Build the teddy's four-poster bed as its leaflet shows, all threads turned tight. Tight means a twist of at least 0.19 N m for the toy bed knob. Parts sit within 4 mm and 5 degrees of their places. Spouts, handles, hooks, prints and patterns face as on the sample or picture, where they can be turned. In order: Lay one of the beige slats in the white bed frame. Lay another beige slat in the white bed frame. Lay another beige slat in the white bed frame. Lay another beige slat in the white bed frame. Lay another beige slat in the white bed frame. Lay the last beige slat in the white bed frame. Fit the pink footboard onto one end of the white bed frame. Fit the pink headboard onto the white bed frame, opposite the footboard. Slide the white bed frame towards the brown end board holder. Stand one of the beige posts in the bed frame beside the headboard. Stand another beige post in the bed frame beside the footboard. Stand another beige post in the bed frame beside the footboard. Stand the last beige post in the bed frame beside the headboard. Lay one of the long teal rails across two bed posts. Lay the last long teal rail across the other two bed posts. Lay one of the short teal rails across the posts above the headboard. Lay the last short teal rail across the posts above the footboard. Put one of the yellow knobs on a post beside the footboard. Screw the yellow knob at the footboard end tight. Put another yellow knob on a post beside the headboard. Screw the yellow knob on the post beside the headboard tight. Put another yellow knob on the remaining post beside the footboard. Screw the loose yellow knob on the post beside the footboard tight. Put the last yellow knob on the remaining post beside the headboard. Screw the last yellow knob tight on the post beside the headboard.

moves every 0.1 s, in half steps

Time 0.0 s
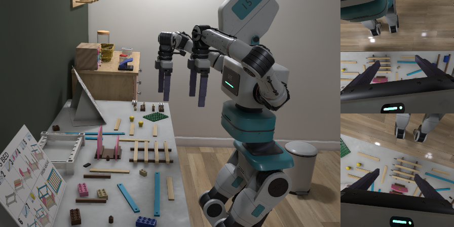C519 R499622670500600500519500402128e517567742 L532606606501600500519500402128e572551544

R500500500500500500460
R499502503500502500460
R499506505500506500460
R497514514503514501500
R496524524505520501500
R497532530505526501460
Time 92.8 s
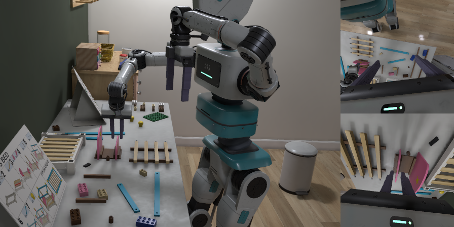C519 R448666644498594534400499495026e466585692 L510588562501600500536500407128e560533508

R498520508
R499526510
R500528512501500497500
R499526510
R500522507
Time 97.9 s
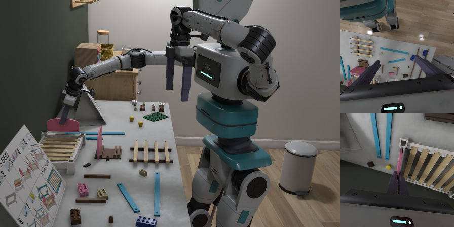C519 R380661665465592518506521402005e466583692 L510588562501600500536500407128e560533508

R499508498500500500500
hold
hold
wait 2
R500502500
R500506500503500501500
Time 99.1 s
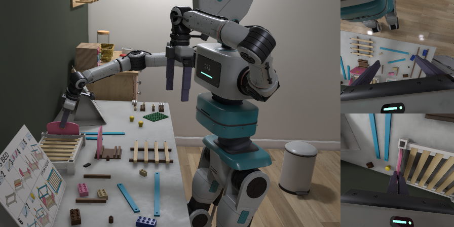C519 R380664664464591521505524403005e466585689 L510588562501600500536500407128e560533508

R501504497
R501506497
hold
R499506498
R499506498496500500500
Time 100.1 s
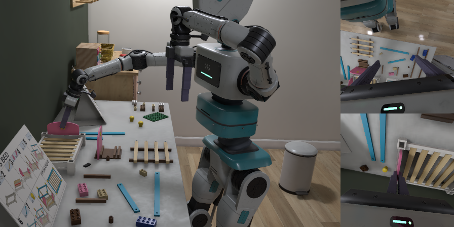C519 R380665666466594503506505400005e467586698 L510588562501600500536500407128e560533508

R499508505486500499500
R499512505
R499514503
R500512500
R500508500500500500500
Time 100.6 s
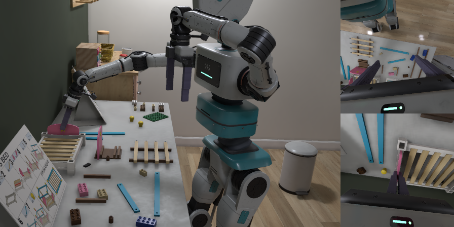C519 R380669666466594499506501400005e468588700 L510588562501600500536500407128e560533508

R500504500
hold
hold
R501502502500500500517
hold
hold
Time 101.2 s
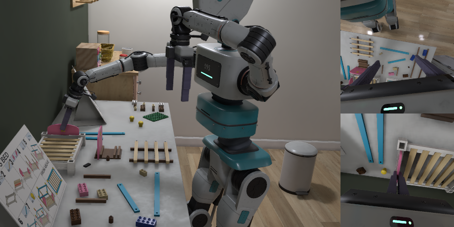C519 R380669666466594498506500400005e468588700 L510588562501600500536500407128e560533508

hold
hold
hold
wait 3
R502492499
R506484499
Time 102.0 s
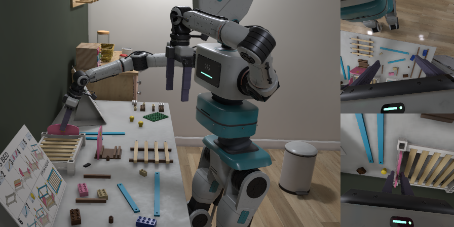C519 R380668666466594498506500400022e468588701 L510588562501600500536500407128e560533508

R512472500499502498500
R517462501496504498504
R522458498493510497500
R526462496490516495500
R527470491483522492500
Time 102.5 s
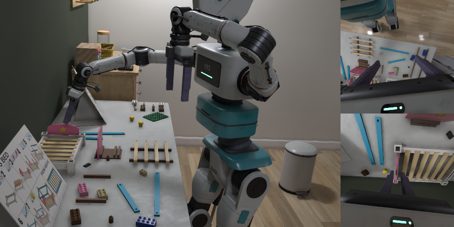C519 R386658666468595495496494400026e470583707 L510588562501600500536500407128e560533508

R529478490479526489500
R529482490478528487500
R529482490478528487500
R530482489479528489500
R528482488479528489500e513492525
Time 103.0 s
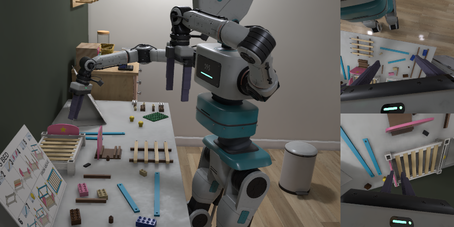C519 R394653663475596484469476408026e473582714 L510588562501600500536500407128e560533508

R529486487478528487500e512492523
R530490489480530486500
R533494489481528484500
R535496488482528483500
R535500488482528483500
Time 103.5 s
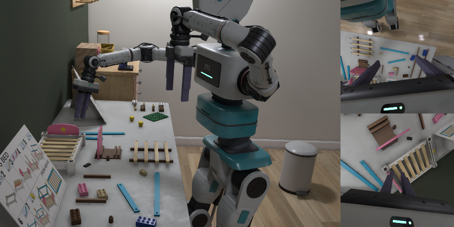C519 R403651659483595472442468426026e476581720 L510588562501600500536500407128e560533508

R535500488482528483500
R535498488481528481500
R534498486481528481500
R534500486484528482500
R535502488484526482500
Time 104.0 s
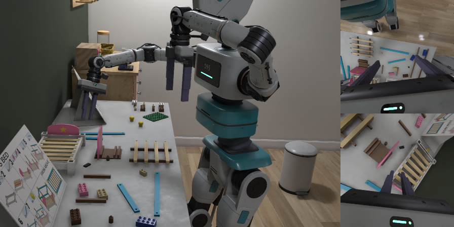C519 R412651656490591461419469450026e480582725 L510588562501600500536500407128e560533508

R535502488485526479500
R535506488485526476500
R533508489485526476500
R532510488487526478500
R533510489488526477500
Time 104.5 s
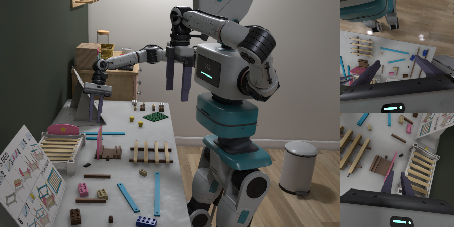C519 R421653653497587451405483475026e483584729 L510588562501600500536500407128e560533508

R532510490487524475500
R529508490487522478500
R524508490491520482500
R517506494494514487500
R511504495495508491500
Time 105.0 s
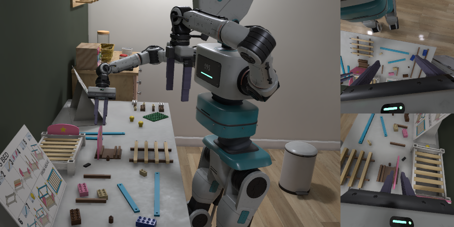C519 R428655651502582443400499494026e486585732 L510588562501600500536500407128e560533508

hold
hold
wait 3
R501504497
R500510493
R502518487
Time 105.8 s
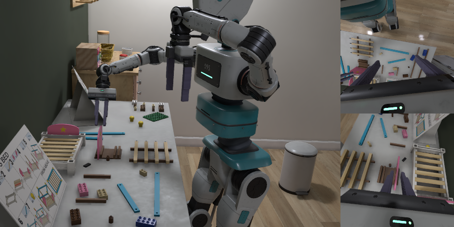C519 R428655650503582443400499494026e486586732 L510588562501600500536500407128e560533508

R501522483
R501524483
R500524484
R501522486
R502518487
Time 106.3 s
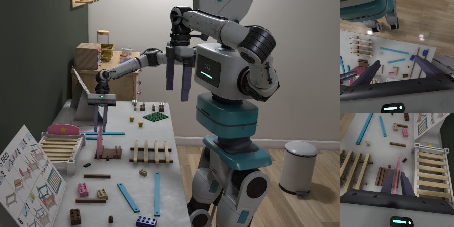C519 R428662645503582443400500494026e484588729 L510588562501600500536500407128e560533508

R500512493
R500506496
hold
hold
R500500500500500500474
hold
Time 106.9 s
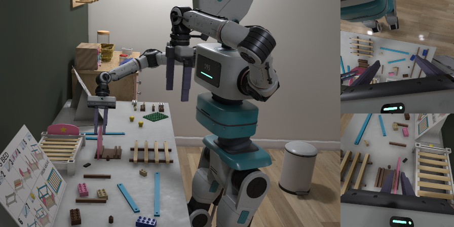C519 R428663644503582443400500494026e483589728 L510588562501600500536500407128e560533508

hold
hold
hold
hold
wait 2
R500494500
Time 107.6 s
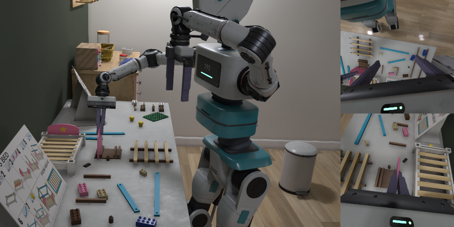C519 R428663644503582443400500494005e483589728 L510588562501600500536500407128e560533508

R500486500e498488501
R500470500
R499458498500502500500
R495452496502506499500
R489450490501510497500
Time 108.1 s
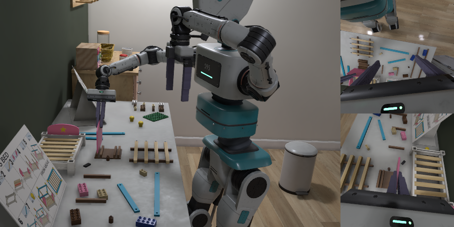C519 R428654644501582443400500498005e483585730 L510588562501600500536500407128e560533508

R481456481502518496500
R476464475502526496500
R472468470504532495500
R469470468504534495500
R465472465504536495500
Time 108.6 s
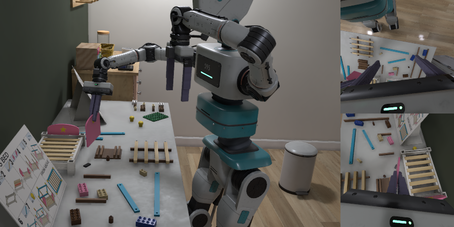C519 R420644636490584447403504524005e480581726 L510588562501600500536500407128e560533508

R466474467504536495500
R466478467504536495500
R465482465502538496500
R464490463501538497500e477484462
R461496463499538498500e478486460
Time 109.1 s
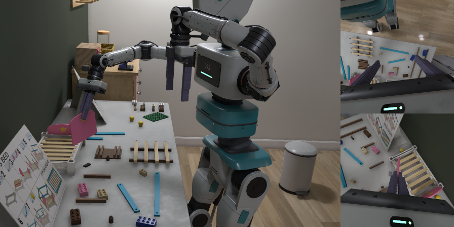C519 R411640627477586455417507556005e474577717 L510588562501600500536500407128e560533508

R463498462498536497500e476490456
R462498460498536497500
R463500462497538499500
R461500463496538500500
R461500463496536500500
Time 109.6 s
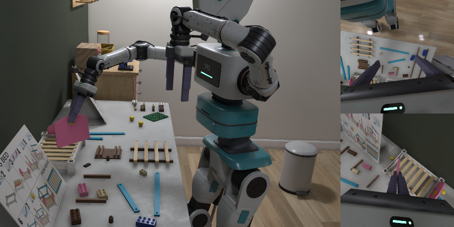C519 R400640616464586463441510580005e468576704 L510588562501600500536500407128e560533508

R463500462494536501500
R463504462493538504500
R463508462492538502500
R464510463492536502500
R464512463490534503500
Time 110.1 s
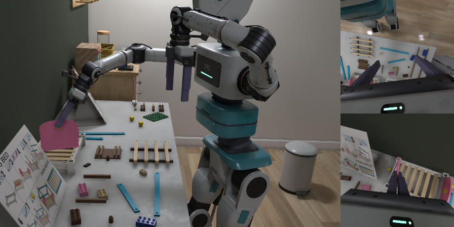C519 R390642606451583472472515595005e465576688 L510588562501600500536500407128e560533508

R465516465491534505500
R468520470493532504500
R477522477495524503500
R483524484496516500500
R490522492497510502500
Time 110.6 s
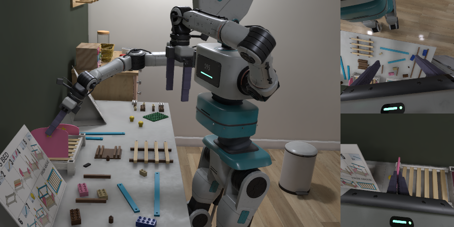C519 R383648599444580479493520598005e465581673 L510588562501600500536500407128e560533508

R495516496498504501500
hold
hold
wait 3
R501502502
R502506503497500499500
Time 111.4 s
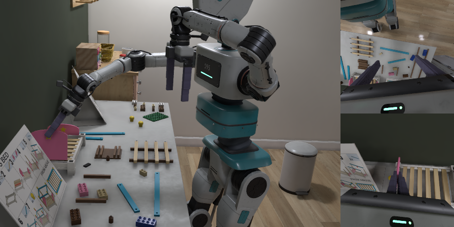C519 R383649599444580480494521598005e465582672 L510588562501600500536500407128e560533508

R500510504
R500510504496500500500
R501510502
R501510502497500499500
R501508502
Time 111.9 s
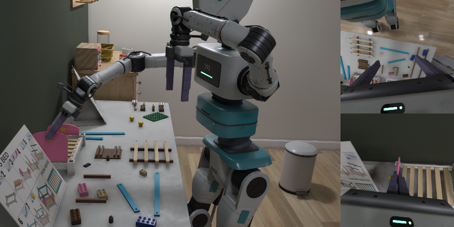C519 R383652600444580477494524597005e465584674 L510588562501600500536500407128e560533508

R499506503
hold
R500506504
R499506503502500499500
R500504500506500499500
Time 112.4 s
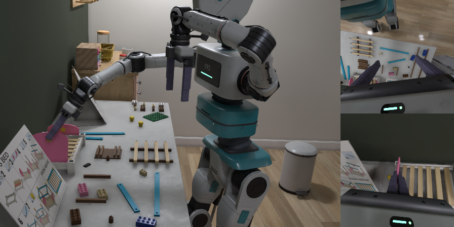C519 R383653600444579477494525597005e465584675 L510588562501600500536500407128e560533508

R500502493514500501500
R502502487522500501500
R501502483524500502500
R500502481524500502500
R500502484519500500500
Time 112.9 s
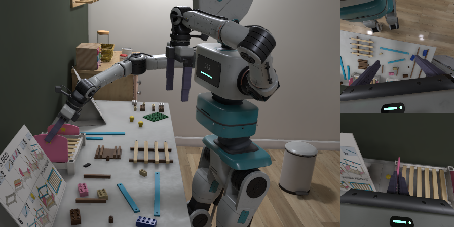C519 R383653596443582491494507600005e468583660 L510588562501600500536500407128e560533508

R500506488514500501500
R500510493
R501514497503500501500
R502512499
R502508499
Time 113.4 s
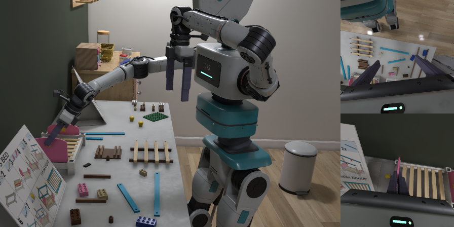C519 R384656595443582497494500600005e470585652 L510588562501600500536500407128e560533508

R499504498
hold
hold
hold
R500502500500500500517
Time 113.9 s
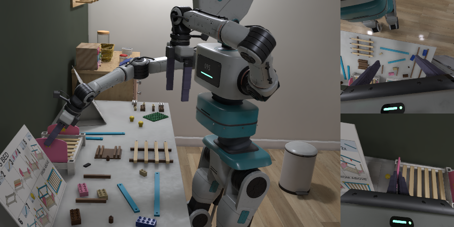C519 R383656595443582497494499600005e471586652 L510588562501600500536500407128e560533508

hold
R500502500
hold
hold
hold
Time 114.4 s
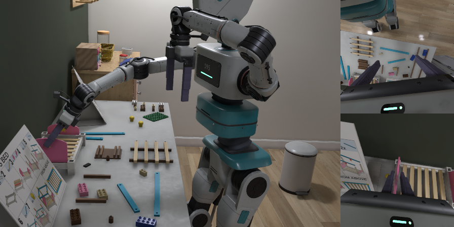C519 R384657595443582497495499600022e470586652 L510588562501600500536500407128e560533508

hold
hold
R504494500
R510486501
R515472502
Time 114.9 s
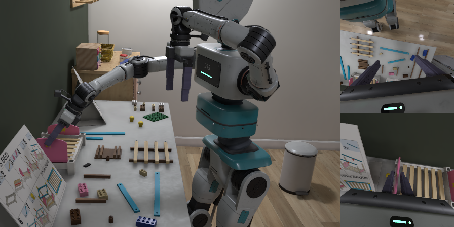C519 R385654595443582497494500600022e470585653 L510588562501600500536500407128e560533508

R523460507501500497540
R528454518499500491540
R525458534499500487540
R523478556501500483538e485472556
R523502573501500478500e487484564
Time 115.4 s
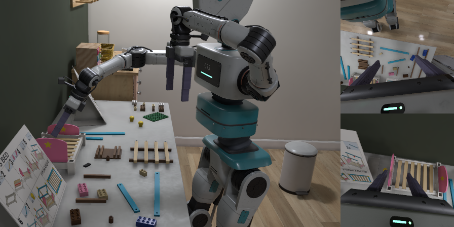C519 R392645604451587497494500600070e466576666 L510588562501600500536500407128e560533508

R521528581502500476500e493500565
R520550579502500476500
R520570575503500477500
R519576570503500477500
R517572562501500478500
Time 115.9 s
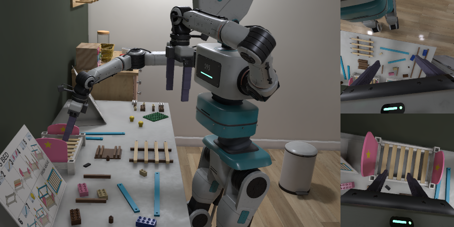C519 R397661625471596499494500600070e465581680 L510588562501600500536500407128e560533508

R513560553500500481500
R509542539500500488500
R507526524500500493500
R503512510
hold
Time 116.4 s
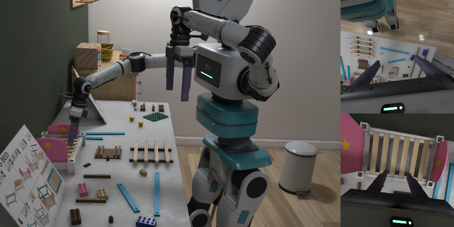C519 R399670632479598498494500600070e465586684 L510588562501600500536500407128e560533508

hold
hold
hold
R499506498
R497514499
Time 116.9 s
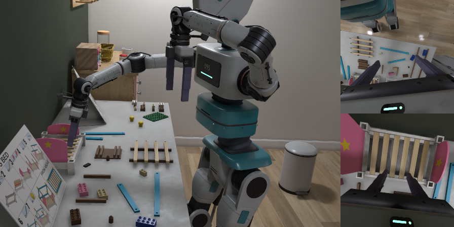C519 R399670632479598499494500600070e465586683 L510588562501600500536500407128e560533508

R496524500
R493530500
R490532499
R493530500
R495524499
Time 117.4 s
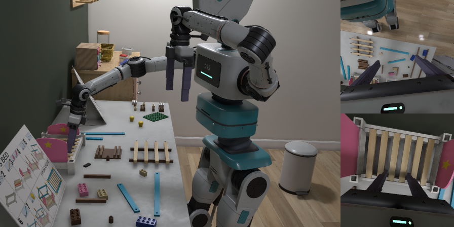C519 R397678632480598499494500600070e466591679 L510588562501600500536500407128e560533508

R498518501
R507510500
R514504501
R524500502
R536502502502500499500
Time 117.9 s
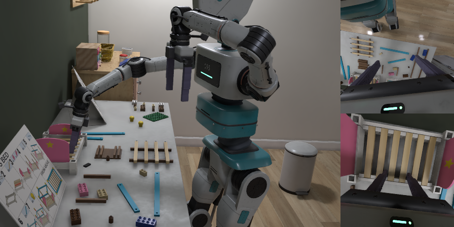C519 R399680632479598498494500600070e466591682 L510588562501600500536500407128e560533508

R543502502
R550504502
R551504504
R554506505501500497500
R551506504
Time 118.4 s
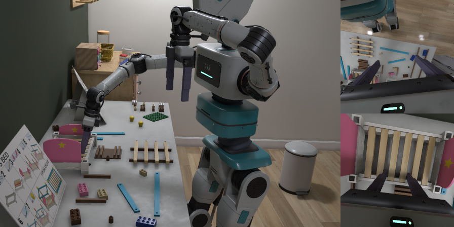C519 R413680632478598499494500600070e467589691 L510588562501600500536500407128e560533508

R551506504
R550506505
R550506505
R551506504
R551506504
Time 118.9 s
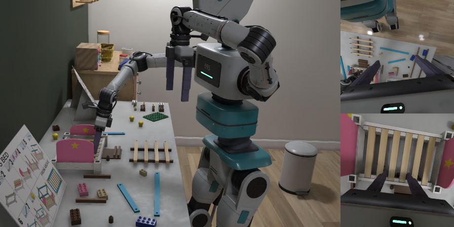C519 R426680633478598499494500600070e468588698 L510588562501600500536500407128e560533508

R551504504e503490517
R550504505
R549504503
R549504503
R547504504
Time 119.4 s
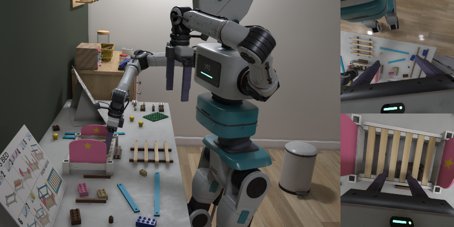C519 R438680634479598499494500600070e469587703 L510588562501600500536500407128e560533508

R542504503
R533504504
R525504503
R518504503
R513504502
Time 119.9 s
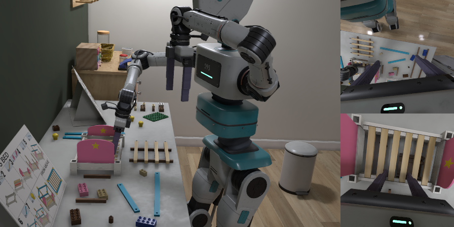C519 R445680634479598499494500600070e470587705 L510588562501600500536500407128e560533508

hold
hold
hold
hold
hold
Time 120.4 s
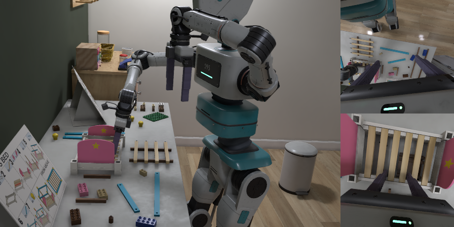C519 R446680634479598499495500600070e470587705 L510588562501600500536500407128e560533508

hold
R501500502
R500494500
R500478500
R502464499500502500465
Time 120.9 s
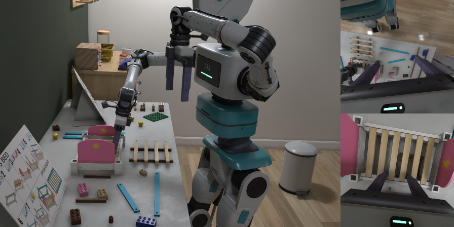C519 R446677634479598499494500600070e470586705 L510588562501600500536500407128e560533508

R507458500497506499500
R510458501495508496500
R514468503491514494500
R514478501488522491500
R514486501487526489500
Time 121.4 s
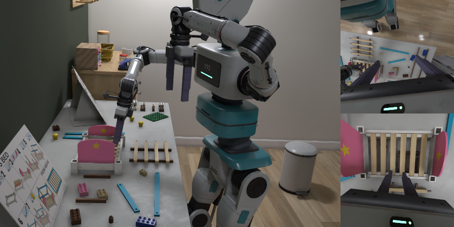C519 R449668635484599494509508599035e471583710 L510588562501600500536500407128e560533508

R516490500486526488500e510492524
R517490501484528489500e513492529
R515490502484528489500e515500528
R515492502486528488500
R514492501486528488500
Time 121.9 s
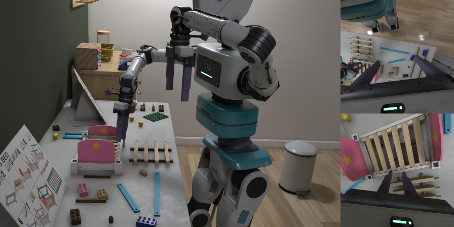C519 R453665635492598483535519592035e475583717 L510588562501600500536500407128e560533508

R513490502484528489500
R514490501484528489500
R514492501487524489500
R512492500488520491500
R507494500491516494500
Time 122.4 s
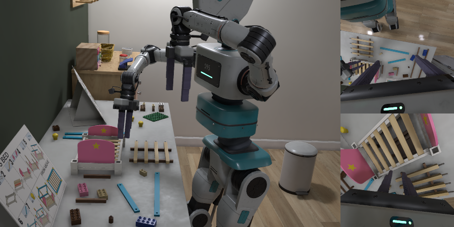C519 R457663635496596471557526578035e480583725 L510588562501600500536500407128e560533508

R504496500495510496500
hold
R500500500
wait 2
B500500496
B500500483
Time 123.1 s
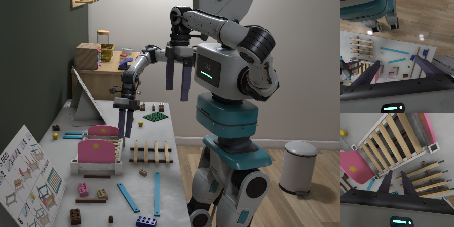C519 R457663636496595470560526575035e481583726 L509588562501600500535500406128e560533508

B500500465
R499500503 B500500449
L499500503 B500500440
R501500502 L499500503 B500500436
B500500439
